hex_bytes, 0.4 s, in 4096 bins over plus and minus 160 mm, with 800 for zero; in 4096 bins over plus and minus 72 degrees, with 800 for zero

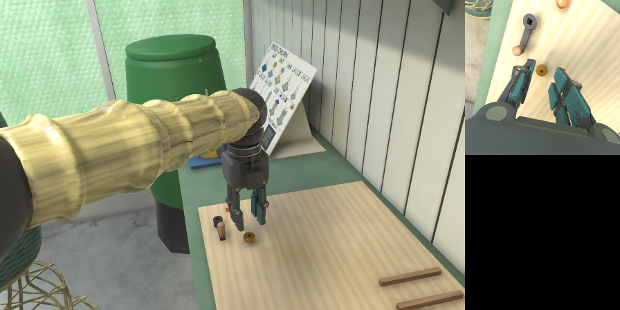R 2 478 626, 0 100 1, 94 0 35, 35. Base. Camera 555, -3 47 88, 100 6 0

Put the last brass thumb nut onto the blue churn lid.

7DD7FD8A37F77FF7B8B00800800800
